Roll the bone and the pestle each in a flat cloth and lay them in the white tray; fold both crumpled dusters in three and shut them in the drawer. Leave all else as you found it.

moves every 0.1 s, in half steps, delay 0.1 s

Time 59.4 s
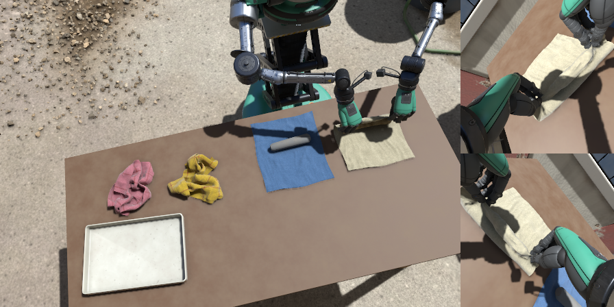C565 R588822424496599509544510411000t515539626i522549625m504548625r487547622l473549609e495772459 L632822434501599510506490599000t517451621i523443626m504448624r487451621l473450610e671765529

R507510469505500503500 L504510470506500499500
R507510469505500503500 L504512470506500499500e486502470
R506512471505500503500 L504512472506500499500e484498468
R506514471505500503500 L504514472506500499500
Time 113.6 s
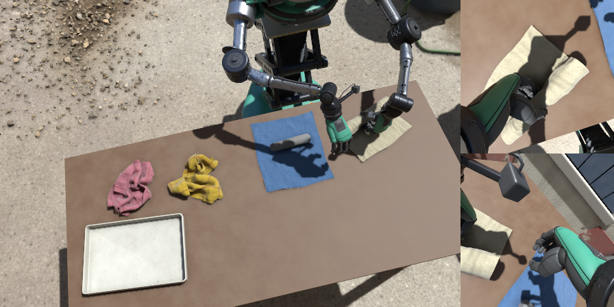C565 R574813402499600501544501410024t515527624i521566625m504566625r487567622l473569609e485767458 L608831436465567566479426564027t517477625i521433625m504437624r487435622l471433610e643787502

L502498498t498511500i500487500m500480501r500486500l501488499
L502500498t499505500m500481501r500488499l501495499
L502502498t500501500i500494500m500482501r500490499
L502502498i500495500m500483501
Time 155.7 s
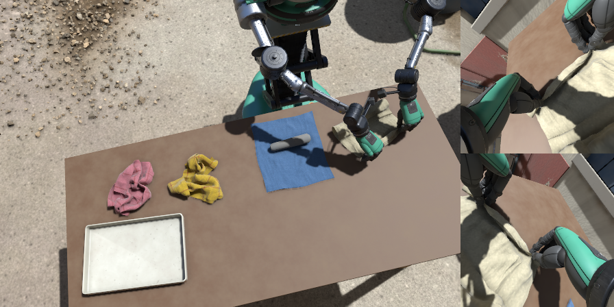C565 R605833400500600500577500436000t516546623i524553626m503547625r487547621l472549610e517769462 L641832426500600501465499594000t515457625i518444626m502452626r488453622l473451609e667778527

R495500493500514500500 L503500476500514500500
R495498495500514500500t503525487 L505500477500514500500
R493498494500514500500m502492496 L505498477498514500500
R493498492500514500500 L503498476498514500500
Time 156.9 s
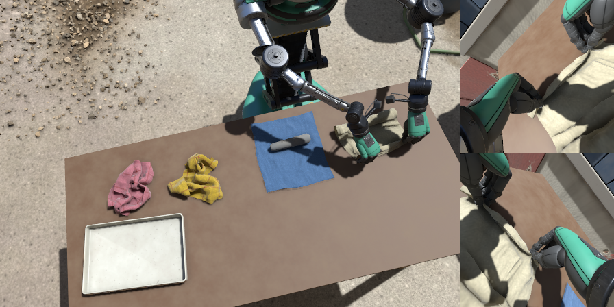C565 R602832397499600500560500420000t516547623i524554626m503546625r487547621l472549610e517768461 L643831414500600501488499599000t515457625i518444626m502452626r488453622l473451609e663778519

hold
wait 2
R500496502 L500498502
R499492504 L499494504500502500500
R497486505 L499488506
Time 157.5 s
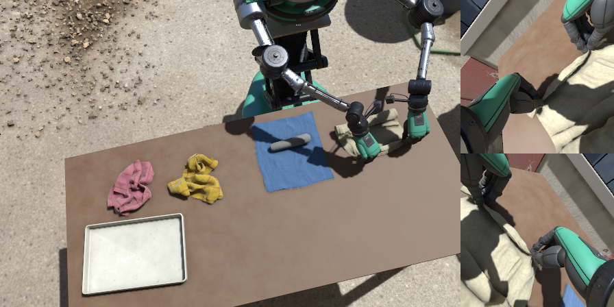C565 R602832397499600500559501420000t516547623i524554626m503546625r487547621l472549610e517768461 L643831414500600501488499599000t515457625i518444626m502452626r488453622l473451609e663779519

R496480509 L498484508
R495472513e481480492 L496480509
R497468514e479478491 L494478511
R497468516e481480492 L495474513
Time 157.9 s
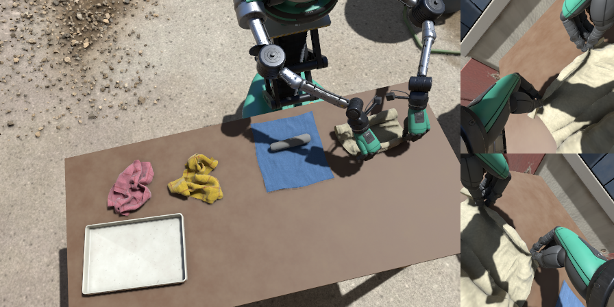C565 R601827399499600500559500420000t516547623i524554626m503546625r487547621l472549610e514766460 L642828415500600501488499599000t515457625i518444626m502452626r488453622l473451609e664778521

R494472517e479484491 L495476515
R494470517 L495474513
R492472519 L492478517
R493472523 L494478519
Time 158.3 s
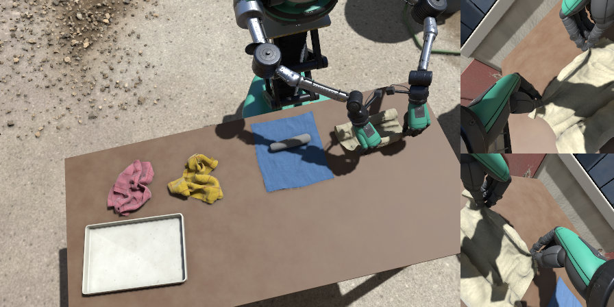C565 R600822402499600500559500420000t516548623i524554626m503546625r487547621l472549610e510762458 L641823418500600501488499599000t515457625i518444626m502452626r488453622l473451609e665776523

R493474523 L493478521
R493476525 L493480521
R493476523 L493480521e509484514
R493478525 L493480521500500500500
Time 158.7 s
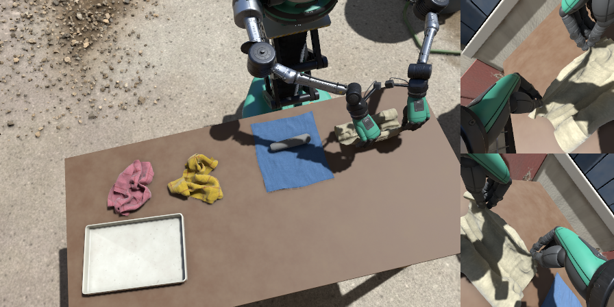C565 R599817407499600500559500420000t516548623i524554626m503546625r487547621l472549610e506759457 L640819422500600501488499599000t515457625i518444626m502452626r488453622l473451609e667774525

R491478525 L493480521
R490484528 L491486525
R490484528 L493488525
R489488530 L492490527
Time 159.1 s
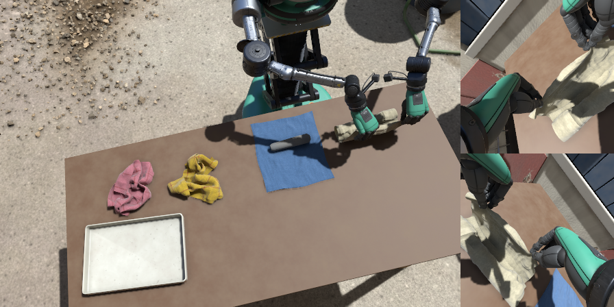C565 R597813412499600500559500420000t516548623i524554626m503546625r487547621l472549610e502757457 L638816427500600501488499599000t515457625i518444626m502452626r488453622l473451609e669772529

R491490533 L492490527
R491492533500500500500 L492492527
R489492532 L492494527
R489496530498500500500 L492496529498500500500
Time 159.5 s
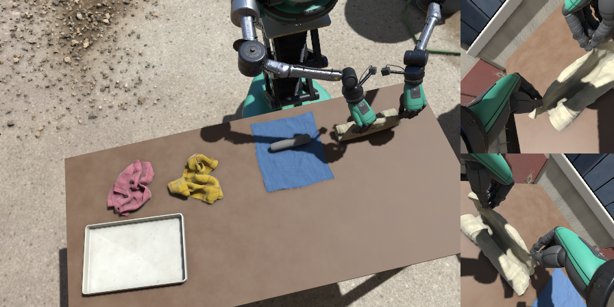C565 R595811419500600500559500420000t516548623i524554626m503546625r487547621l472549610e498756456 L637814432500600501488499599000t515457625i518444626m502452626r488453622l473451609e671770533

R489500532e482492498 L492498529
R489504532496500499500 L492502527496500499500
R489506532496500499500 L493506525496500499500
R491508533496500499500 L493508525496500499500
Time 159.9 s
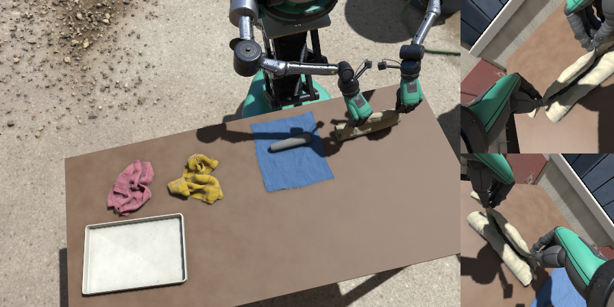C565 R593811425500600497559498420000t516548623i524554626m503546625r487547621l472549610e494755456 L635814437501600498488502599000t515457625i518444626m502452626r488453622l473451609e672769537

R489512532496500499500 L492510527496500499500
R489514530494500499500 L492510527494500499500
R490518528495500497500 L493512525494500499500
R492520527495500497500 L493516523495500497500
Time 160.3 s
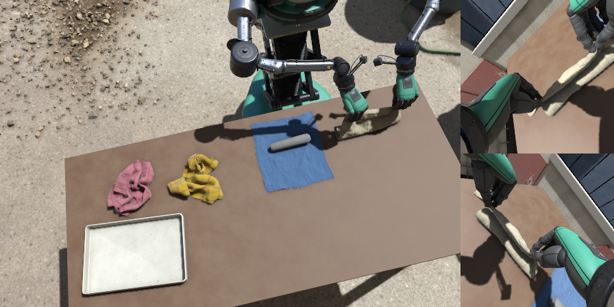C565 R591814431501600494559494420000t516548623i524554626m503546625r487547621l472549610e491756456 L634816443502600495488505599000t515457625i518444626m502452626r488453622l473451609e674768542

R493522525494500499500 L493518521495500497500
R493524523494500499500 L494518519494500499500
R493526521494500499500e498508502 L494520517492500498500
R494528519492500498500 L497522516492500498500
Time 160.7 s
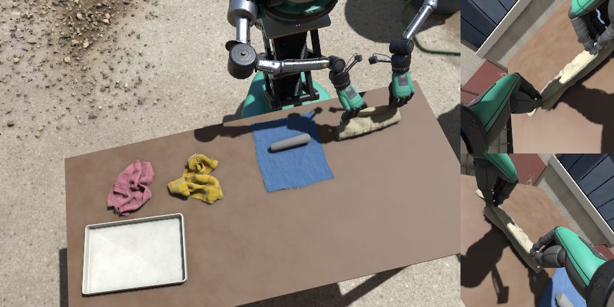C565 R590818436503599490559490420000t516548623i524554626m503546625r487547621l472549610e489759457 L632820446503600491488510599000t515457625i518444626m502452626r488453622l473451609e674767547

R494528517491500496500 L494522517492500498500
R494532517493500496500 L497524516492500498500
R495530513492500498500 L495522513493500496500
R496530511492500498500 L496522511493500496500
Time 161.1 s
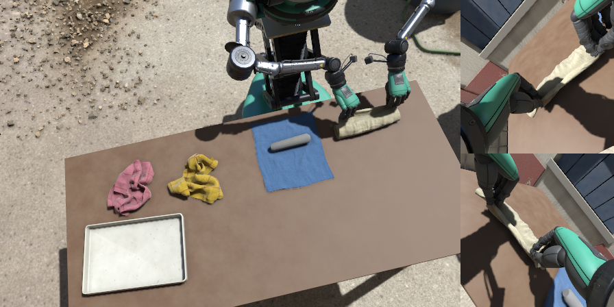C565 R589824439505599484559485421000t516548623i524554626m503546625r487547621l472549610e488762457 L632825449505599485488516598000t515457625i518444626m502452626r488453622l473451609e675767550

R498524508 L496518509
R497518505496500499500 L499514506496500499500
R499512504 L499508504
R500506502
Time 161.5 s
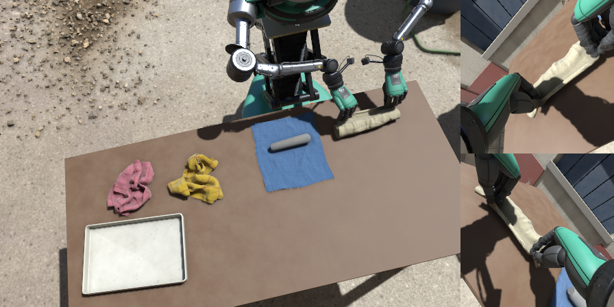C565 R588829440505598481559481421000t516548623i524554626m503546625r487547621l472549610e489765458 L631828450506598481489519597000t515457625i518444626m502452626r488453622l473451609e675767551

hold
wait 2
R500500500 L500502500
R500504502 L500504500
R499508504 L499508504
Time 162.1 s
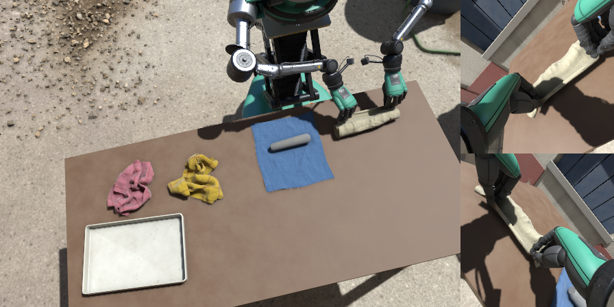C565 R589829440505598480559481421000t516548623i524554626m503546625r487547621l472549610e489766458 L631828451506598481489519597000t515457625i518444626m502452626r488453622l473451609e674767552

R497510503 L499510504
R497512503 L499512506
R497512503 L499512504
R500510502e502500500 L499510504
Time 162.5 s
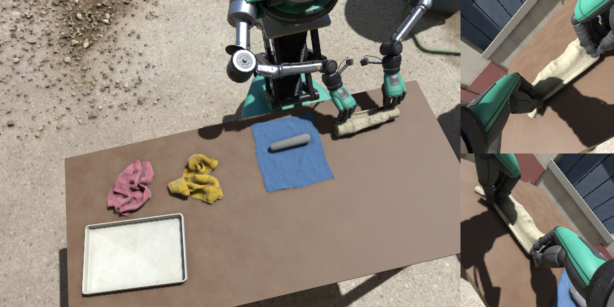C565 R588831441505598480559481421000t516548623i524554626m503546625r487547621l472549610e489767458 L631830451506598481489519597000t515457625i518444626m502452626r488453622l473451609e674768552

R500506502e502496498 L500506502
hold
hold
hold
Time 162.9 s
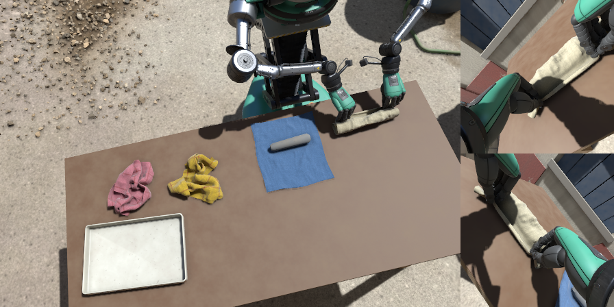C565 R588833441505598480559481421000t516548623i524554626m503546625r487547621l472549610e489767458 L631832452506598481489519597000t515457625i518444626m502452626r488453622l473451609e674768552

L500500500
hold
Rt502520489i496484493m502495497r500502500l500502500 Lt504471487i502518493m503506496r500498500l499499500
R500500502t501505496i497495497m501504499r500508501l499506500 L500500502t502488494i502507496m502497498r499494500l499495500
R499500504t499486501i497509500m500515501r499515501l499516500 L499500504t500509499i503494499m500486500r500486500l498481501
R499498506t499480502i498511500m500516501r500519501l500517500 L496500507t499515499i502488500m500486500r500484500l499485500
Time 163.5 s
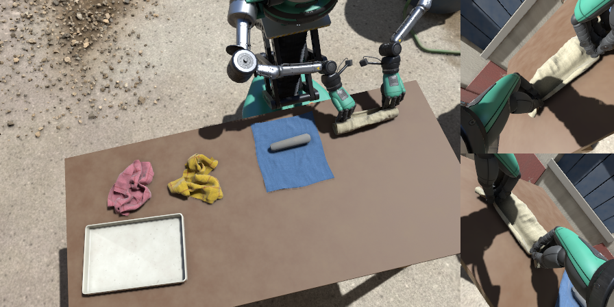C565 R588833441505598480559481421000t516548622i524554626m503547624r487550621l472551610e489767458 L631832452506598481489519597000t516457625i519443626m504451626r487451622l472449609e674768552

R498498508t498476503i498510499m501514501r501513500 L496500507t499518500i501489500m500487500r501488500
R498498508t499488501i499506499m501511500r501506499l501506499 L496498507t500511500i500494500m501492500r500492500l501495499
R498500508t500497500i499502499m501506500 L496498507t500504500i500500499m500496500
R498500508m500503500 L496498507i500501500
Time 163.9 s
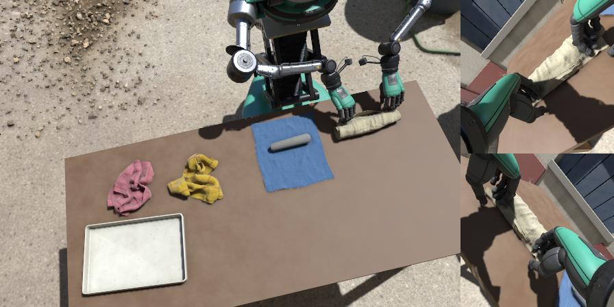C565 R588833443505598480559481421024t515526624i521567625m504564625r488567622l472568609e489767458 L630832453506598481489519597024t515473624i521433626m504435625r488435622l472434609e674768553

R498500508t500501500 L496500507t500499500
R498500508 L496500507
R499500506 L497500505
R499500506 L497500503
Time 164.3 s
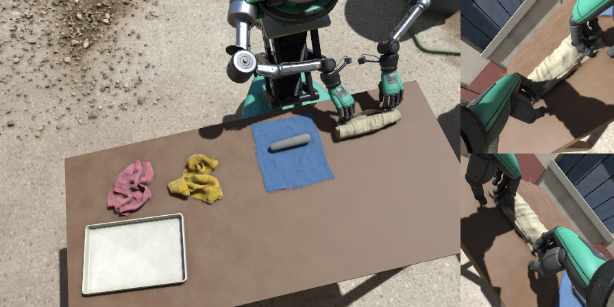C565 R588833444505598480559481421025t515527624i521567625m504567625r488567621l472569609e489768458 L629832455506598481489519597024t515473624i521433625m504434625r487433622l472431609e675767553

L499500504
hold
R500498500
hold
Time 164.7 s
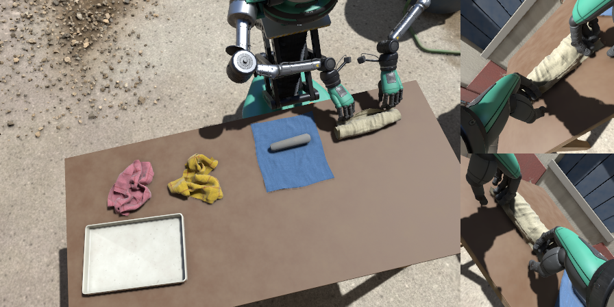C565 R587833445505598480559481421025t515527624i521567625m504567625r488567621l472569609e489768458 L629832455506598481489519597024t515473624i521433625m504434625r487433622l472431609e675767554

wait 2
R500498502 L500496502
R499496504 L497494503
R496492509 L496490509
R493488513 L495488513
R490484518 L496482518
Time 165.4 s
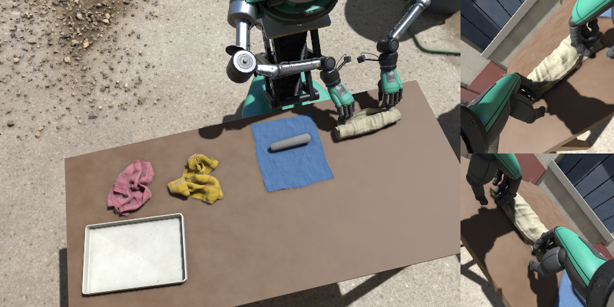C565 R587832446505598480559481421025t515527624i521567625m504567625r488567621l472569609e488768458 L629831456506598481489519597024t515473624i521433625m504434625r487433622l472431609e675766554

R486480517 L496480518
R479476514504502501500 L497474512504502501500
R471474504506506501500e473480500 L501472504506502501500
R460470495510508502500e463474502 L505466497507504504500
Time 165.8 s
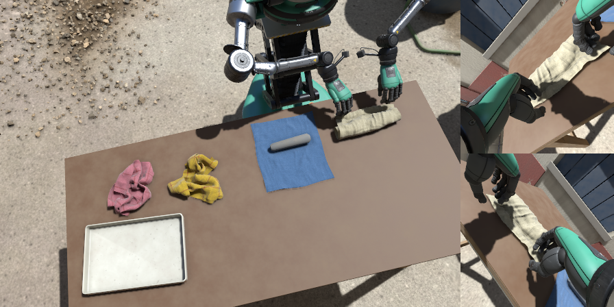C565 R584828449505598481558482421025t515527624i521567625m504567625r488567621l472569609e486766458 L628827459506598482489519598024t515473624i521434625m504434625r487433622l472431609e675763556

R453468488512510503500e452474504 L508464491509504504500
R446466484512510503500e449476508 L511462488512506503500
R445466482512510503500e449474509 L509462486512506503500
R445464482514510503500 L509462486512506503500
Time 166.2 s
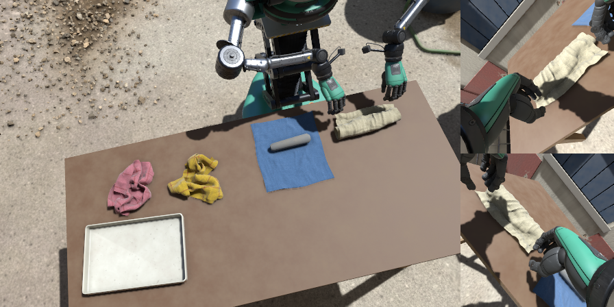C565 R575822448503599488553488416025t515527624i521567625m504567625r488567621l472569609e477762459 L629820458504599488491512599024t515473624i521434625m504434625r487433622l472431609e675760557

R447468482514512503500 L509462486511506504500
R452470484512510503500 L509466488512506503500
R462476488510508502500 L508472490510506502500
R473482490508506502500 L506480493506504501500
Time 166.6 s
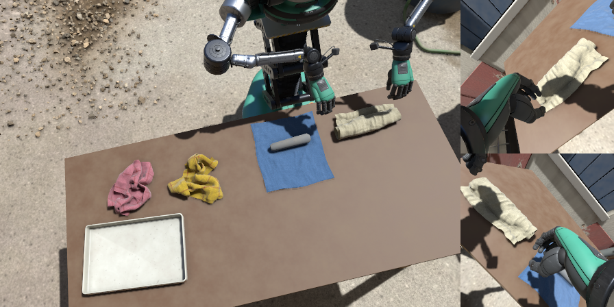C565 R565816444501600496547496412025t515527624i521567625m504567625r488567621l472569609e467757462 L631813456501600496496504600024t515473624i521434625m504434625r487433622l472431609e676760554

R483490494 L505488495504502501500
R491494496
L500498500
hold
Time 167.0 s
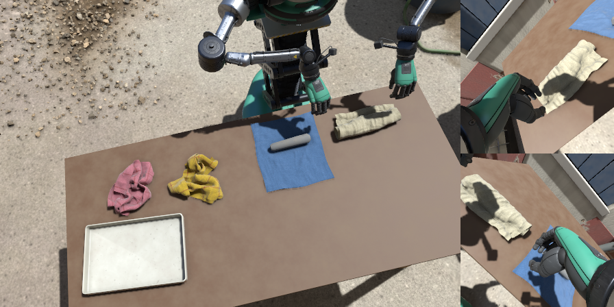C565 R560813443501600500545500411025t515527624i521567625m504567625r488567621l472569609e463756463 L632810455500600500498500600024t515473624i521434625m504434625r487433622l472431609e676761553

hold
hold
R494500499t500495500i500505500m500505500r500505500l500506500 L490500498t500506500i500495500m500494500r500495500l500494500
R486500499 L478500497
R470500496 L456502495500502500500m500496500
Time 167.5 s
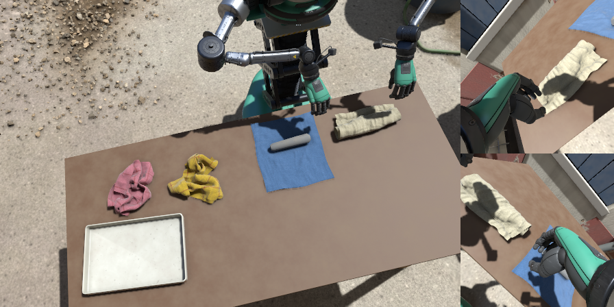C565 R560813443500600500545500411029t515525624i521569625m504569625r488570621l472572609e463756463 L631810455500600500497500600029t515475624i521431626m504430625r487430622l472428609e676761552

R455502492t500498500e458492522 L436502494500504500500l500499500e493522458
R442502492 L416504492500506500500
R435502490 L406504490500506500500
R431504489 L402506489500506500500
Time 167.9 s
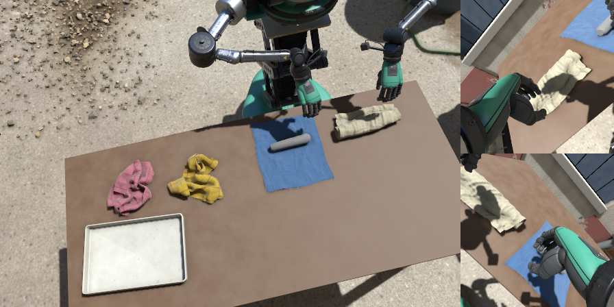C565 R550813441501600500545499411035t515522624i521571625m504572625r488572621l472575609e455755468 L617811453500600500500500600035t515478624i521429626m504428625r487428622l472426609e674766544

R431504489 L402504489500506500500
R433502490 L402504489500506500500
R433504490 L402506489500506500500
R433506488 L405510486e449534422
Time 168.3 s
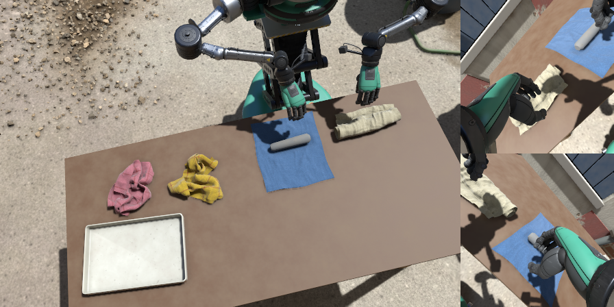C565 R537814439501600500545499411035t515522624i521571625m504572625r488572621l472575609e443755477 L598812451500600500504500600035t515478624i521429626m504428625r487428622l472426609e668775529

R433510488 L403512485e445530423
R435514488 L406514482
R437516488 L404516481
R437516488 L406518480
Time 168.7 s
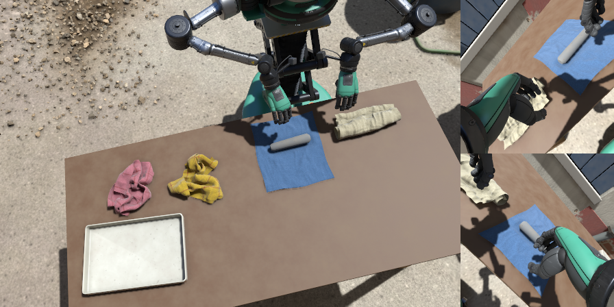C565 R523817437501600500545499411035t515522624i521571625m504572625r488572621l472575609e434755488 L578815448500600500505500600035t515478624i521429626m504428625r487428622l472426609e656782513

R439516489 L406518482498502502500
R441520489 L412520483
R447522491 L417522484e433512459
R459528491 L435528486500500500500
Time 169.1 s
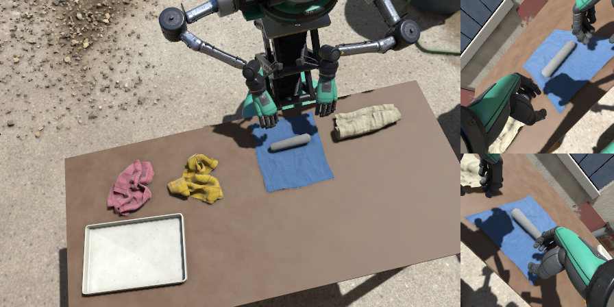C565 R511820434501600500545499411035t515522624i521571625m504572625r488572621l472575609e428755498 L560819444500600500506500600035t515478624i521429626m504428625r487428622l472426609e641788501

R473532494 L452532488
R484536497 L469536493
R492534498 L480534496
R496526499 L490524498
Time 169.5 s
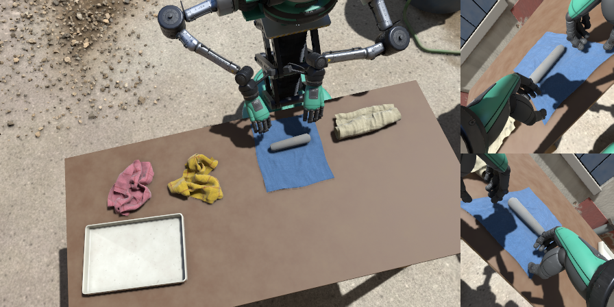C565 R506827433501600500545499411035t515522624i521571625m504572625r488572621l472575609e427756502 L550826442500600500506500600035t515478624i521429626m504428625r487428622l472426609e632790497

R498514500 L494516499
R500506500
hold
hold
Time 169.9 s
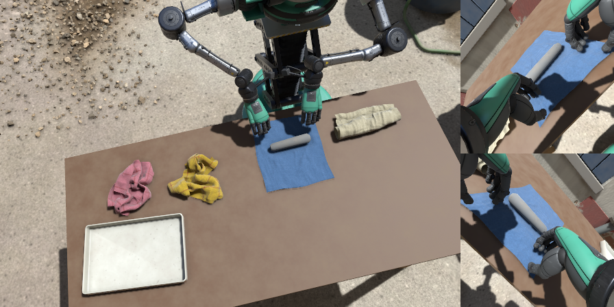C565 R505830433501600500545499411035t515522624i521571625m504572625r488572621l472575609e427757502 L549829441500600500506500600035t515478624i521429626m504428625r487428622l472426609e630791497

hold
hold
hold
R502498502
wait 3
R500502500 L500502500
R500504500 L500504500
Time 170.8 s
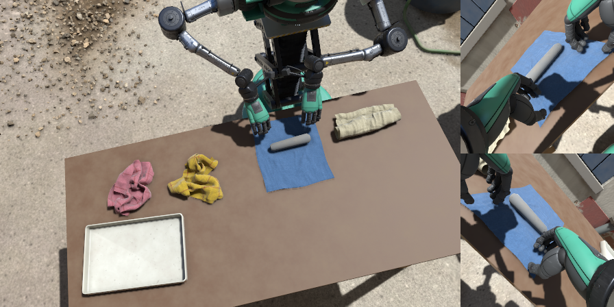C565 R505830434501600500545499411035t515522624i521571625m504572625r488572621l472575609e427757502 L549829441500600500506500600035t515478624i521429626m504428625r487428622l472426609e631791497

R502508500 L500508500
R502510498 L500510498
R502514498 L500514498
R500514498 L498512498
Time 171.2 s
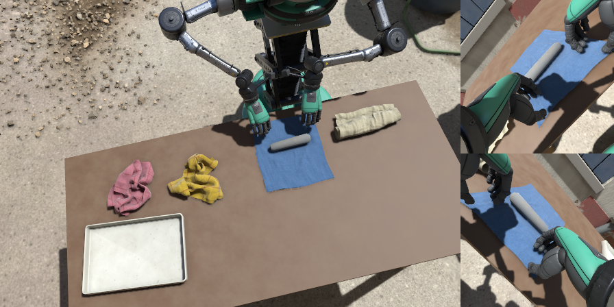C565 R506831433501600500545500411035t515522624i521571625m504572625r488572621l472575609e427757501 L549830441500600500506500600035t515478624i521429626m504428625r487428622l472426609e631792498

R500510500 L498510500
R500506500 L500506500
hold
hold
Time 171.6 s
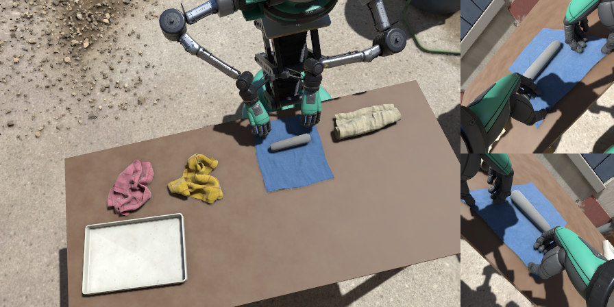C565 R506834433501600500545499411035t515522624i521571625m504572625r488572621l472575609e428758500 L549832441500600500506500600035t515478624i521429626m504428625r487428622l472426609e630793498

hold
R500500502 L500500500
R500502502 L500502500
R500506500 L500504500
R500506500 L500506502
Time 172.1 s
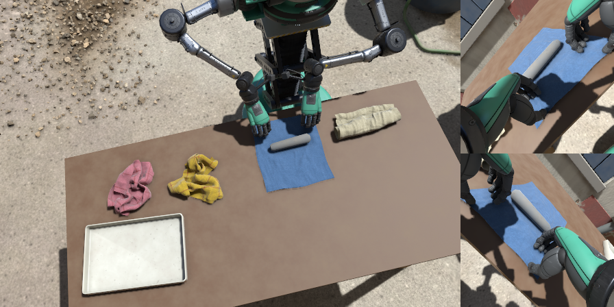C565 R506834433501600500545499411035t515522624i521571625m504572625r488572621l472575609e428758500 L549833441500600500506500600035t515478624i521429626m504428625r487428622l472426609e630793498

R500506500 L500506500
R500504500 L500506500
R500506500 L500504500
L500506500
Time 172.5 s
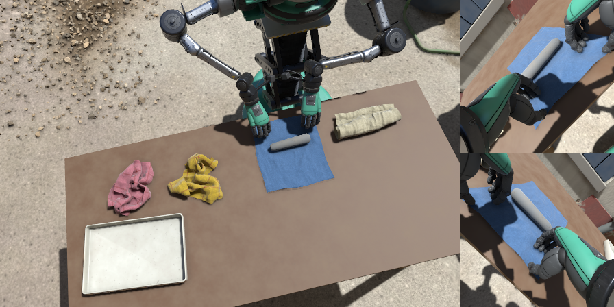C565 R506835433501600500545499411035t515522624i521571625m504572625r488572621l472575609e428758500 L549834441500600500506500600035t515478624i521429626m504428625r487428622l472426609e630793498

L500506500
L500506500
L500506500i500499500
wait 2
Rt500504500i500496500m500496500r500496500l500494500 Lt500496500i500504500m500505500r500505500l500505500
R501504496 L499506496
